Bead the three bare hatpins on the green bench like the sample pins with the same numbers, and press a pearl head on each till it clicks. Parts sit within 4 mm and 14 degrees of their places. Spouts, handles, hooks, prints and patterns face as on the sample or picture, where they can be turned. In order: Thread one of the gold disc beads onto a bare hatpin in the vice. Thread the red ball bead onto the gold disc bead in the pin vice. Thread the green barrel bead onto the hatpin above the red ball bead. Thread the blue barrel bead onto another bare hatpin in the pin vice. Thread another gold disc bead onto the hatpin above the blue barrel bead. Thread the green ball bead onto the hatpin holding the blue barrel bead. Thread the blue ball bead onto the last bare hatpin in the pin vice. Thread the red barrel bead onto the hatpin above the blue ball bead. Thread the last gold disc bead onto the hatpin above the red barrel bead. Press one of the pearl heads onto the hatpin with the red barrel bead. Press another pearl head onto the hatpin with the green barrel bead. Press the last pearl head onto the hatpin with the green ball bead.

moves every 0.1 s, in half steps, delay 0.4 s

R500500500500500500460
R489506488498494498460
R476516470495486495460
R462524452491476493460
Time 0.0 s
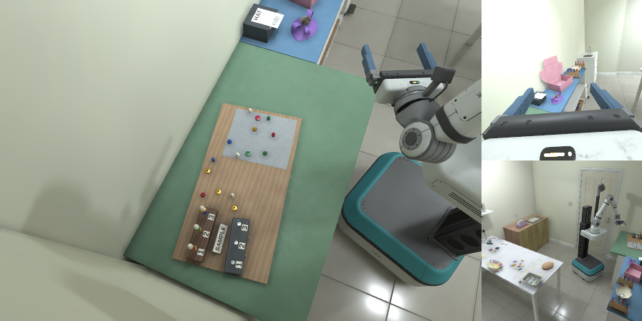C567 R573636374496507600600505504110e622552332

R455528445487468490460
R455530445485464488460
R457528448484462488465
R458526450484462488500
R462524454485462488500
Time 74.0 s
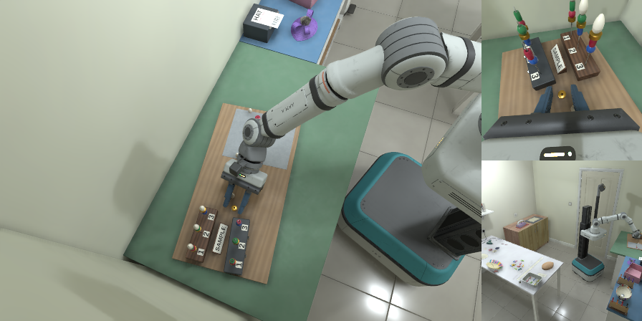C567 R483720309466568434411500546033e566612346

hold
hold
R502480498
R502456498500502500500
R501432492500510500500
R502424486500518500500
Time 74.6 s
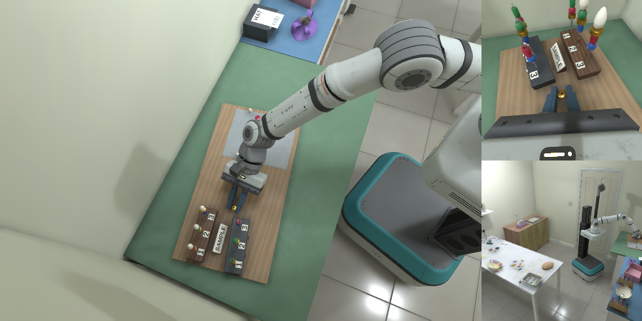C567 R483720309466568434411500546015e566612346

R503426480500526500500
R505432476500532500500
R508442469500536500500
R509446465500536500500
R511452461500530500500
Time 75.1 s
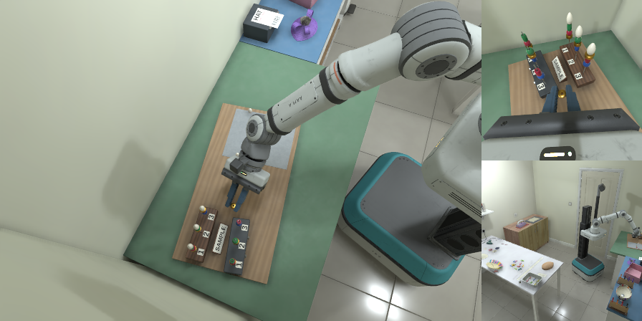C567 R483705307459567438417500555015e572598344

R513460463500522500500
R510480469500512500500
R509500477
R504508486
hold
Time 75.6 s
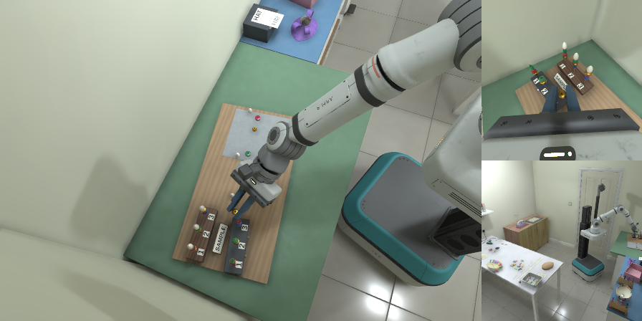C567 R485693298444567452435500576015e581584335

hold
hold
hold
R500502502
R500504502
R498508502
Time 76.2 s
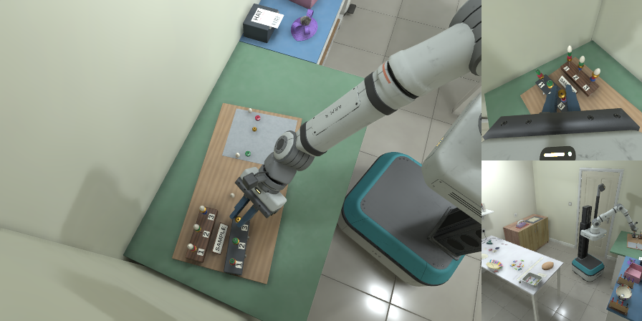C567 R486693295443567453436500577015e582584332

R498510500
R500512500
R500512500
R500508500
R500504500
hold
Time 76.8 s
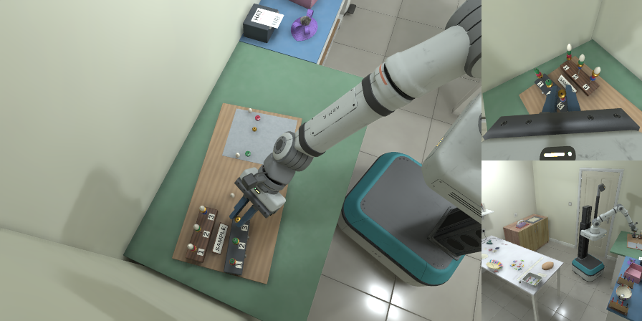C567 R486695295443567453436500577015e581585332

hold
R500508500
R500516500500500500519
R500514500
hold
hold
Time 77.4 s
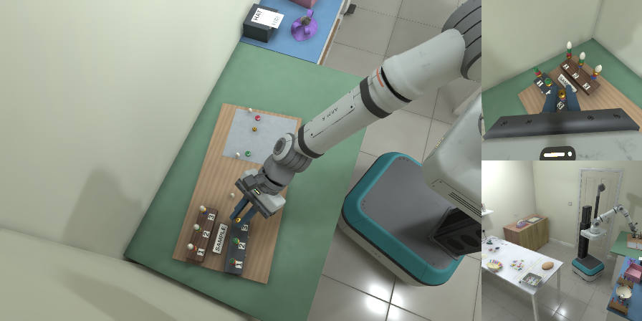C567 R486696295443567453436500577015e580586332

hold
hold
R516498514
R530498530
R533500551497504504500
R522506561495508507497
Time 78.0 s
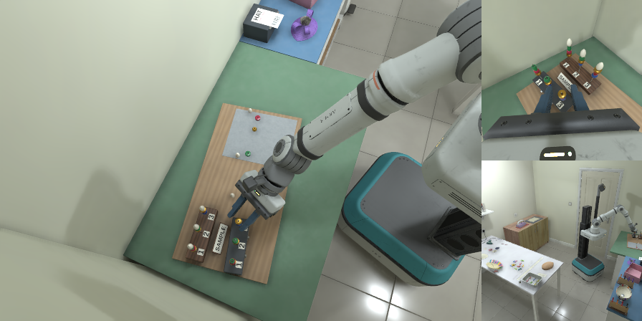C567 R486698295443567453436500577034e579587332

R498516576492516511500
R477524582490520515500
R464534574488520516500
R462540559490518515500
R469538534495512509500
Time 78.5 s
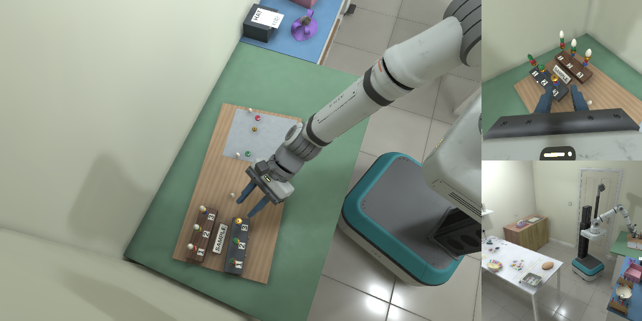C567 R491699308438563454440500580034e580585339

R480532515
R492520503
hold
hold
hold
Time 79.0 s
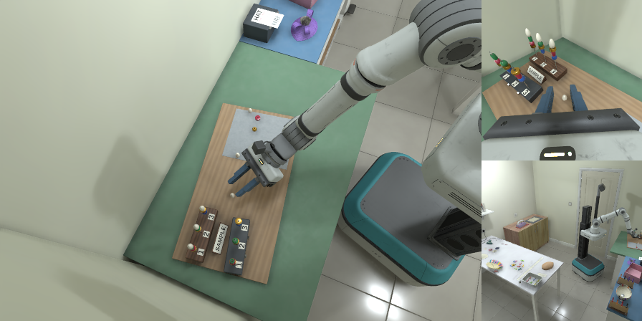C567 R483708320427554458450500587031e573595345

R493514495
R487526492
R485538492
R489536494
R495532495
R498526498500500500468
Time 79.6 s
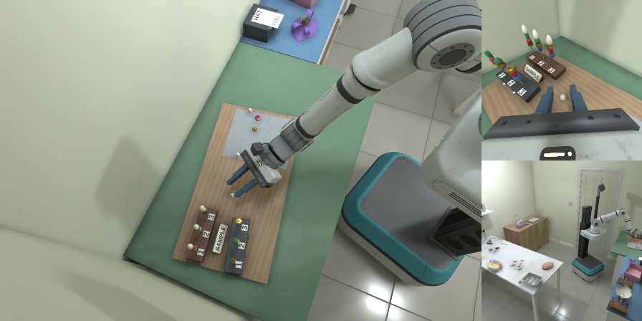C567 R482711320427554458451500587031e571599344

R500516498
R500510500
hold
hold
hold
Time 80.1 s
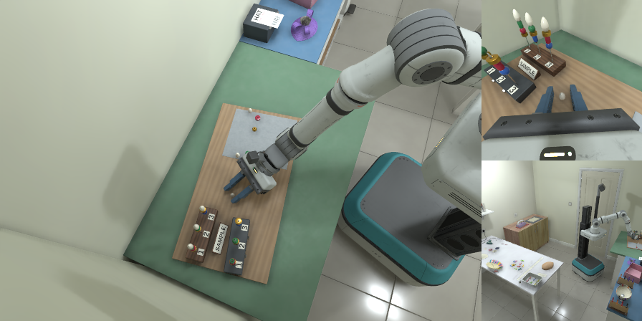C567 R480719319427554458451500587031e568605343

hold
hold
hold
hold
R500474498
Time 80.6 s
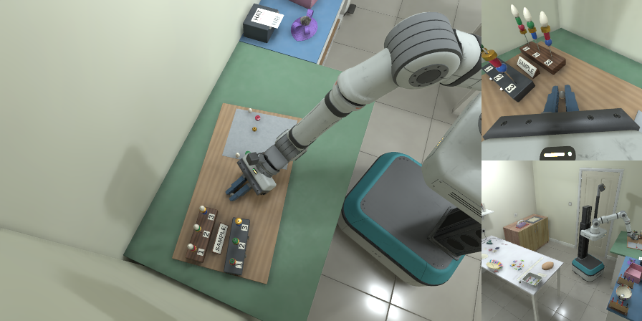C567 R480720319427554458451500587011e568606343

R503448494
R505418480
R511406461
R515404437
R518416424
R519436422
R516452427
R513478445
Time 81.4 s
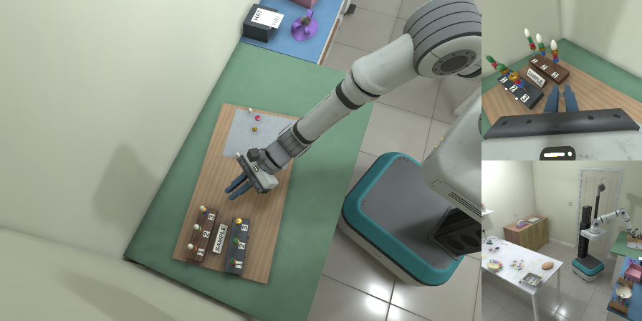C567 R481703313427554458451500587011e576591339

R509498463
R504508482
hold
hold
hold
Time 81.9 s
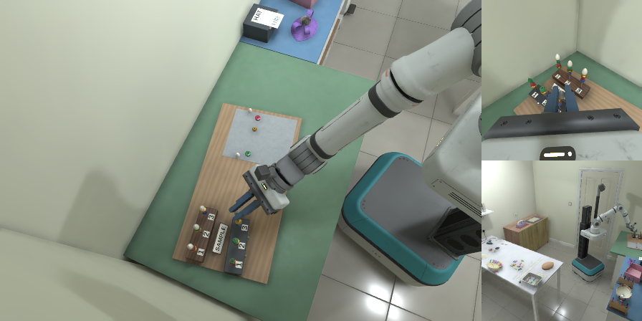C567 R485691297427554459451500587011e582584330

hold
R498504502
R498508502
R498512500
R500512500
R500512500
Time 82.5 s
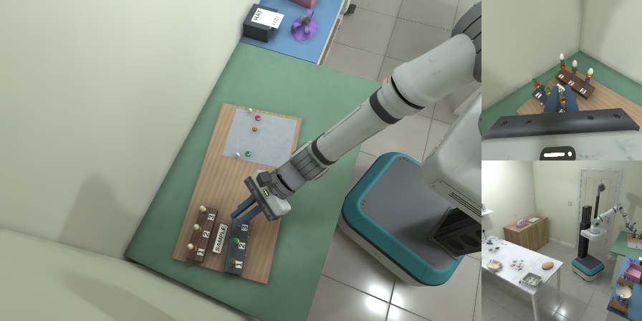C567 R486692295427554458451500587011e582584330

R500510500
R500506500
R500506500500500500500
hold
R500500502
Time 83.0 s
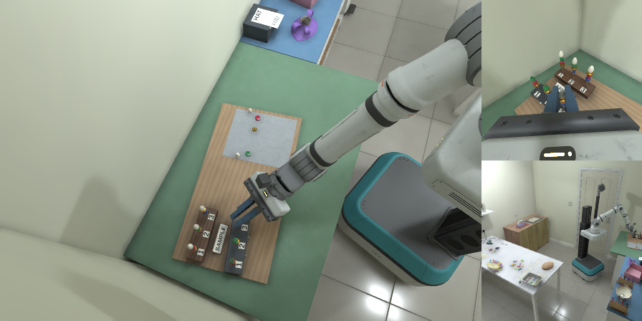C567 R485694295427554458450500587011e580586329

hold
R500502502
R500510502
R500516502
R500524500
R500528500
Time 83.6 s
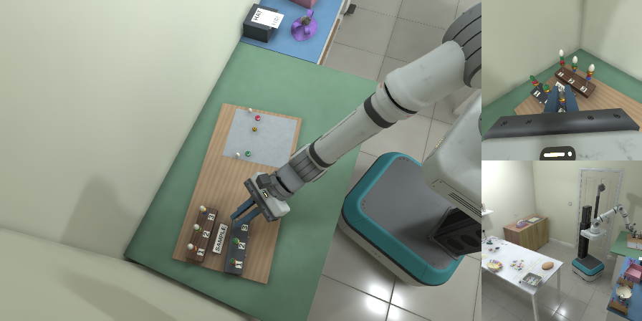C567 R485695295427554458450500587011e580587330

R500532500
R500534500
hold
hold
R500538500
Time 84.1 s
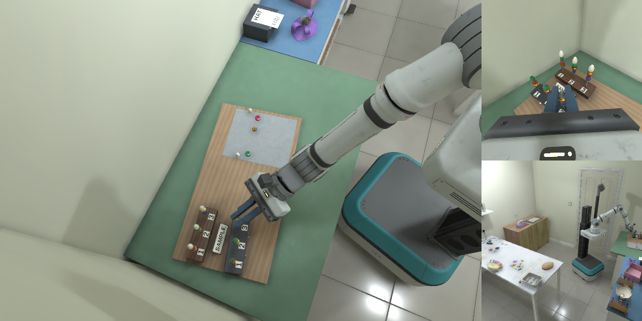C567 R485695295425551457450500587011e579588329

R500542502
hold
hold
R500546500
R500548500
hold
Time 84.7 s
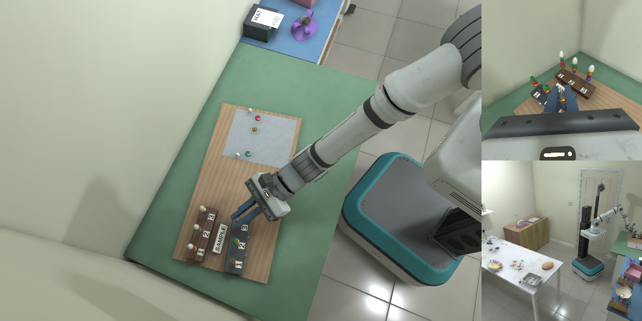C567 R485695295425550457450500587011e579588330

hold
R500526502
R500510502
R500502502
R500498500
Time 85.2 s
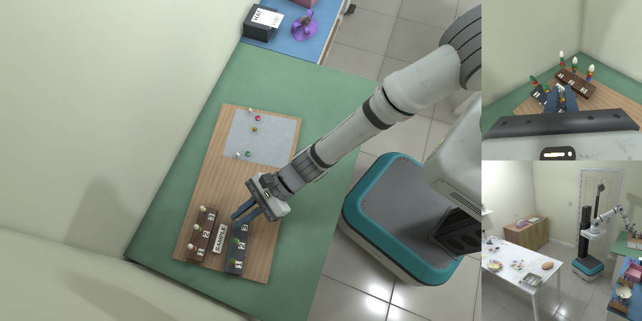C567 R485696295425550457450500587011e579589329

R500496500
hold
hold
R500498502500500500520
hold
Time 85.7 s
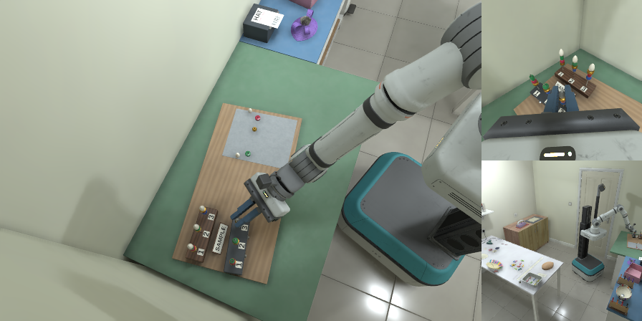C567 R485696295427554458450500587011e580587329

R500500502
hold
hold
hold
hold
hold
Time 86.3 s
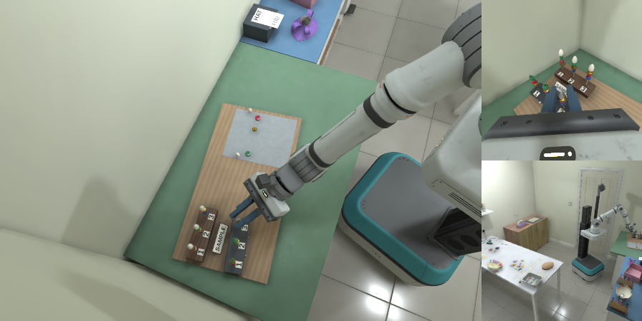C567 R485696295427554458450500587027e580587330

hold
R518498513
R536498531
R540498560
R533506583
R517510601
R505514610500498500500
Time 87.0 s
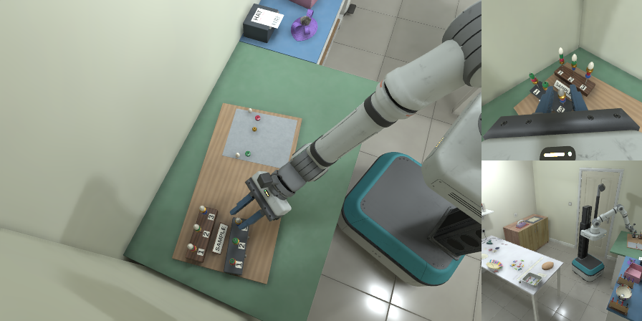C567 R489696298427554458450500587031e581585331

R493518610
R489520612500498500500
R485520609
R483522609
R483528597
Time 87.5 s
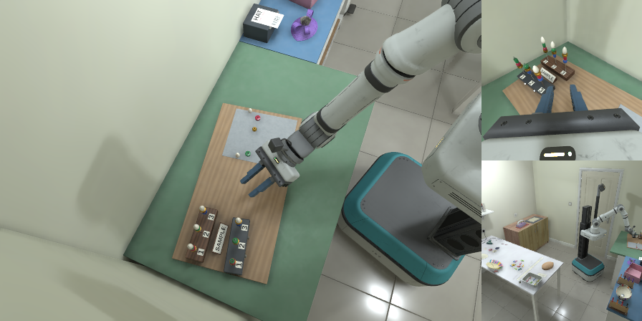C567 R493698322427554458450500586031e580584346

R483530582
R484532556
R487530535500500500500
R492520513
hold
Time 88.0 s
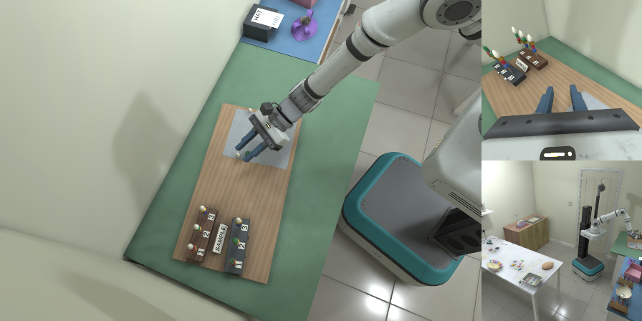C567 R489704347427554457449500586031e577592363

hold
hold
hold
R495512495
R489526490
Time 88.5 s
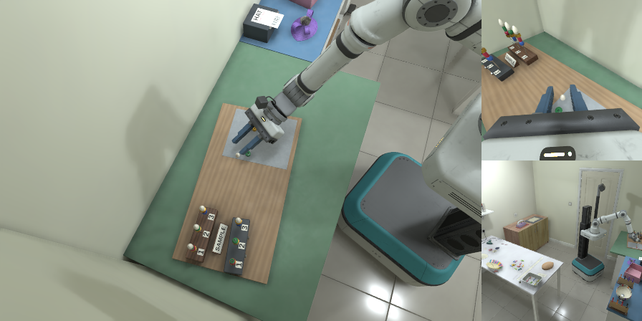C567 R487709352427554457449500586031e575596366

R487538490
R489536494
R494532497
R496526497500500500468
R500518498
R500510500
